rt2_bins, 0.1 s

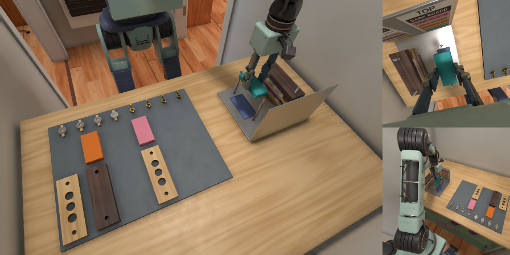R 522 228 143, 0 0 -100, 0 -100 0, 44. Base. Camera 863 -169 605, -47 26 -84, 41 91 5

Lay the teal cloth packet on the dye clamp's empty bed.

0 128 128 115 128 128 128 187 128 128 128
